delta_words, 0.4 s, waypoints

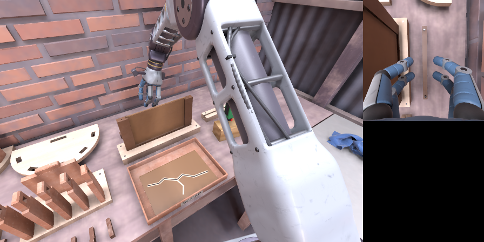R -152 416 613, -29 94 -16, -52 -1 86, 40, tips 18 -28 147, 18 28 147, -18 28 146, -18 -28 147. Base. Head -12 41. Camera 581, 0 66 75, 100 0 0

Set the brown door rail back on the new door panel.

R left 2 down 91 away 5 cw 1 open 1t500500500i500500500m500500500r500500500 B500500500 E501500
